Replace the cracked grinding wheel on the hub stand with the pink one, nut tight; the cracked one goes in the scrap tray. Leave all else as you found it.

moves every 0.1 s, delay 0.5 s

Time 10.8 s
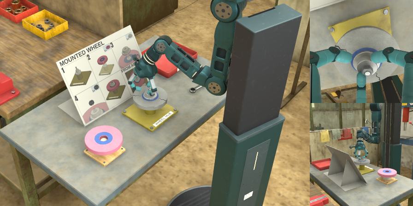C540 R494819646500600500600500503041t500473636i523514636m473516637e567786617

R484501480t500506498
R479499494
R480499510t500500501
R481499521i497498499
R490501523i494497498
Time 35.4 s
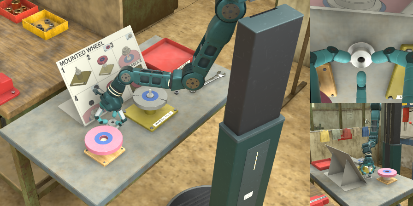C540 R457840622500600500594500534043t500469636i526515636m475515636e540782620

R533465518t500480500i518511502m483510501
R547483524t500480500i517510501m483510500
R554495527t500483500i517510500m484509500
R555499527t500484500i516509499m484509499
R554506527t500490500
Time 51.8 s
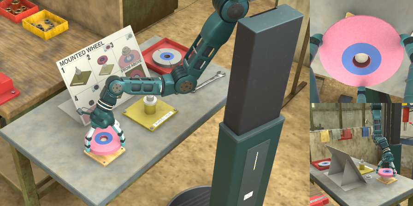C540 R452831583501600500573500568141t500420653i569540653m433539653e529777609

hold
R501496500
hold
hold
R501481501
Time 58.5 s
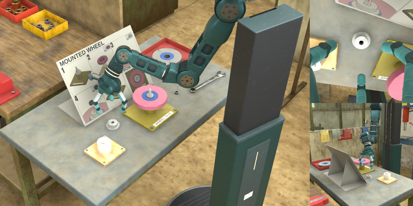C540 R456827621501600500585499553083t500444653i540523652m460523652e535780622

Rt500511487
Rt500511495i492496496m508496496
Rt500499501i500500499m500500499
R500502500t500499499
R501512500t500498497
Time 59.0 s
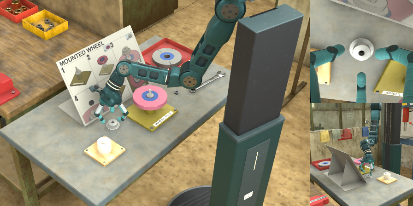C540 R457837621500600500585500553054t500461646i529517639m471517639e537781622

R501522500
R502525500t500501498
R501522500
R500513500
hold
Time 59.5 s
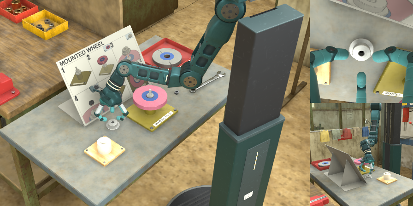C540 R457839622500600500585500553048t500466639i527516636m473516636e537781622

hold
hold
Rt500505499i496497500m504497500
hold
hold
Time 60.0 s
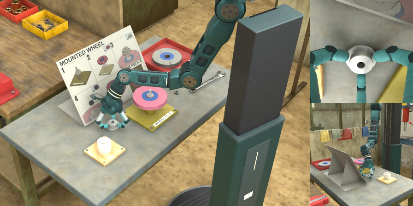C540 R457847622500600500585500553048t500467637i528516637m472516636e537781622

Rt500504500i496497500m504497500
Rt500501500i500500499m504497500
Ri499499499m501500499
Rt500504498i494497497m505497497
Rt500507496i490494495m508495495
R500499500t500507496m508495495
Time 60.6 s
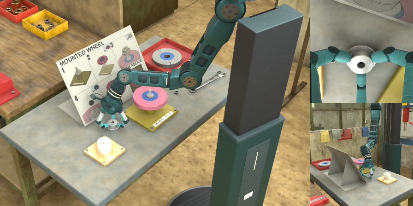C540 R457847621500600500585500553039t500472637i525514637m477513637e537781622

R500496500
R500492500
R500487500
R500481500
R500475500t500507497
R500478500t500508496i490494494m509495495
R500488500i489493494m510494494
Rt500509495i488493493m511494493
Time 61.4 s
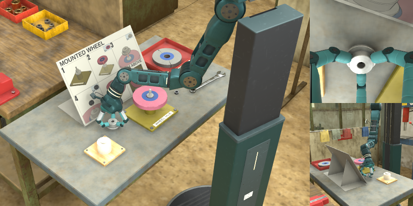C540 R457845621500600500585500553036t500473636i523513636m478513636e538781622

hold
Rm511494494
R500490500
R500473500
R502457501
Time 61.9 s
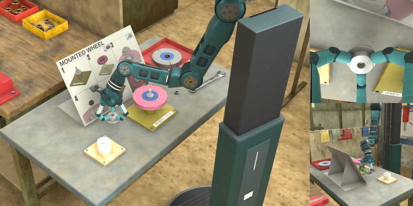C540 R457837621500600500585500553036t500473636i523513636m478513636e538781622

R507447504
R519449510
R535460518
R548475524
R555488528
R556497528
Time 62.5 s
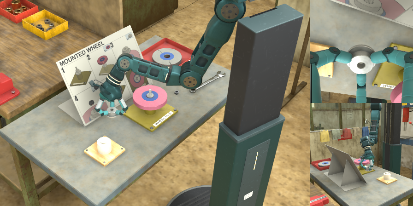C540 R458824622500600500585500553036t500473636i523513636m478513636e537781622

R555501527
R546503523
R534505517
R520506510
R509504504
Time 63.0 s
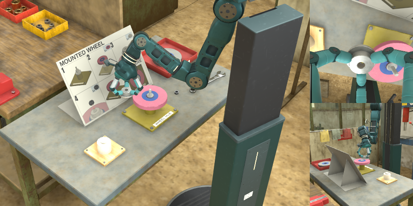C540 R479809633499600500585501553036t500473636i523513636m478513636e551784623

hold
hold
hold
R501500500
R501502500
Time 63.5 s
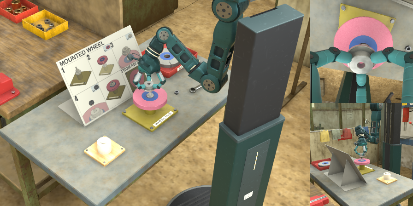C540 R497812643500600500585500553036t500473636i523513636m478513636e561786621

R501505500
R500508500
R500511500
R500513500
R500514500
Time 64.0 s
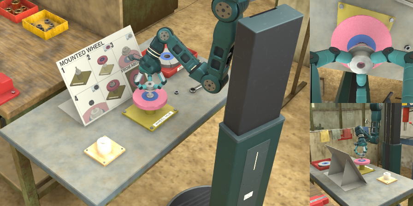C540 R497812643500600500585500553036t500473636i523513636m478513636e561786621

R500514500
R501512500
R500509500
R500504500
hold
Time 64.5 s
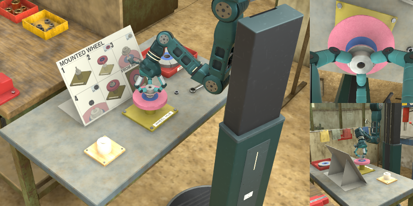C540 R497818643500600500585500553036t500473636i523513636m478513636e564786619

Ri489492493
Ri489492493
R500500500t500507496i492494495m508495495
Rt500502499i497498499m503498499
R500498500t500499500i500500501m499500500
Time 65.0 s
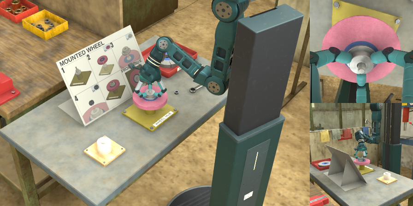C540 R497823643500600500585500553036t500473636i523513636m478513636e565786618

R500497500t500499500i501501500
R500495500t500498500m498501500
R500489500t500498500i502501499
R500485500t500497499i502501499m498501499
R500482500t500498500i502501500m498501500
R501481501499501500500m498501500
R506485507499509500500
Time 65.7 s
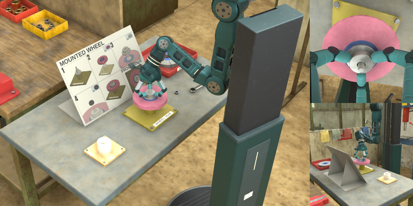C540 R497821643500600500585500553040t500471636i525514637m476514636e565786619

R513492515500518499500
R523497525500520499500
R530498534500518500500
R535499539500518500500
R536501541501519499500
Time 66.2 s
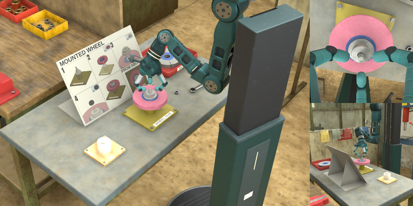C540 R498813644500600500587501549045t500468636i526515636m474515636e562786620

R536504541501521499500
R535509539501523499500
R530520534501521499500
R524532527501516499500
R516543517501510499500
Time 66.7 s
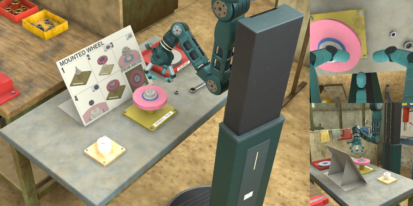C540 R513812661500600499599501515045t500468636i527515636m474515636e566786618

R508548508501505499500
R502545503501502500500
R500536500501501500500
R500521500
hold
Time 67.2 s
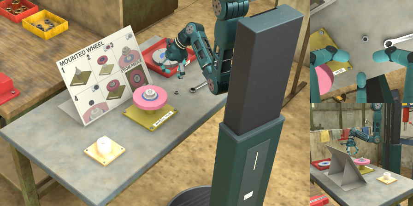C540 R527824678500600499599500483045t500468636i527515636m474515636e567786616

hold
hold
R501511498500498500500t500504500i496498500m504498500
R501522497500497500500
R501525498i496498500m504498500
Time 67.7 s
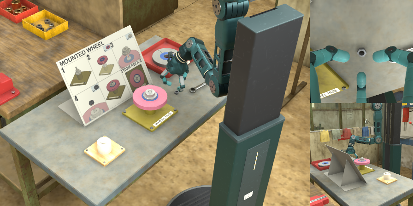C540 R528839678500600500598500481045t500468636i527515636m474515636e568786613

R501520499t500501500i499500500m501500500
R500512500t500503499i497498498m503498498
R500504500t500501500i498499500m502499500
Ri498499499m502499499
Rt500504498i494497497m506497497
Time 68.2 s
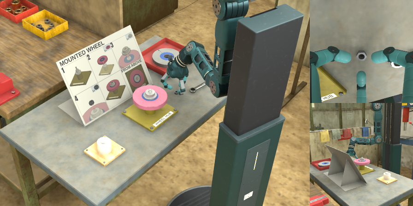C540 R528846678500600500599500483038t500472636i523513636m477513636e568786613

Rt500504500i497499501m502499501
Rt500504501i497498502m503499502
Rt500503501i498499502m502499502
Rt500503501i496498501m503498501
Rt500504500i496497500m504498500
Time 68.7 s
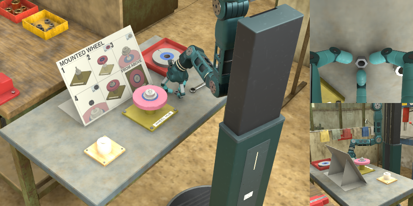C540 R528849678500600500599500483032t500474636i520512635m480512635e568786613

Rt500504500i496498500m504498500
Rt500504500i495497500m504497500
Rt500504500m504497500
Rt500501499i497498498m502499498
Rt500503497i494497495m506497495
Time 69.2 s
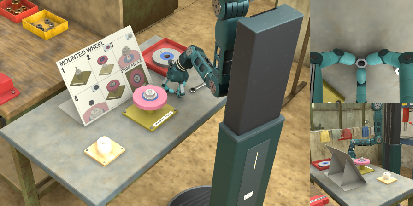C540 R528849678500600500599500483020t500480637i515509637m484509636e568786613

Rt500505495i491495492m509495493
Rm508495494
Ri493496495
R500498500
R500495500
R500490500
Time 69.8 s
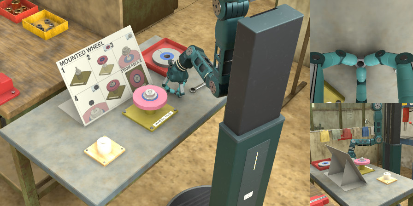C540 R528849678500600500599500483014t500483636i512507636m487507636e568786613

R500486500
R500481500
R500478500
R500484500
hold
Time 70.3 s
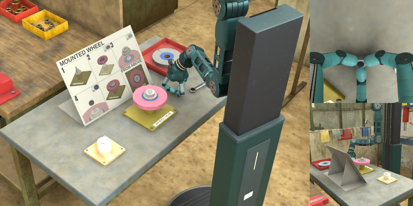C540 R528847678500600500599500483014t500483635i512507636m487507636e568786613

hold
hold
hold
R500486500500499500500
R500470500
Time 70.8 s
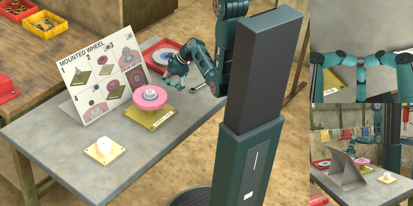C540 R528839677500600500599500483014t500483635i512507636m487507636e568786613

R498457499500499500500
R495452495500498500500
R487455486500494500500
R478463476499490500500
R470476467499487500500
R465487462499486500500
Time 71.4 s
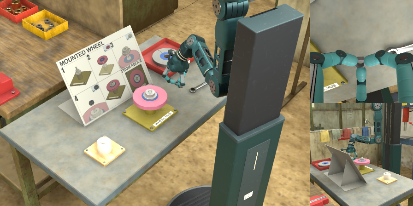C540 R528831677500600500599500484014t500483635i512507636m487507636e568786614

R463496459499487500500
R463499459500488500500
R465501461500489500500
R468503465499489501500t500504498i492495494
R476506474499489501500
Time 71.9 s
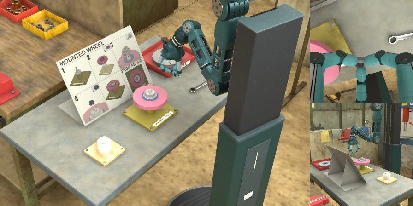C540 R518812666500600500600500500014t500483635i512507636m487507636e567786617

R484508483499489501500
R492506492499492501500
hold
hold
R500500500
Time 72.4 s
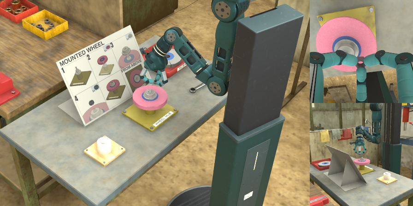C540 R500812646501600501598499521014t500483635i512507636m487507636e566786618

R500501500
R500503500
R500505500
R500506500
R500505500
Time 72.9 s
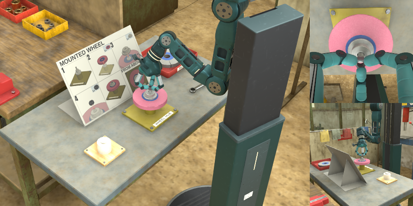C540 R497814643500600500595500530014t500483635i512507636m487507636e565786618

R500505500
R500505500500501500500
R500504500500507500500
R500502499500513500500
R500502499500515500500
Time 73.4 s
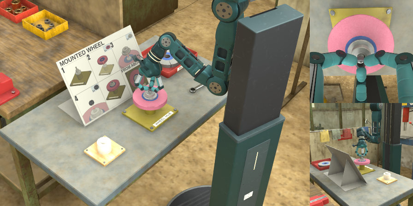C540 R497816643500600500595500530014t500483635i512507636m487507636e566786618

R500502499500515500500
R500502499500510500500
hold
hold
R499502499t500503499i494496496m505496496
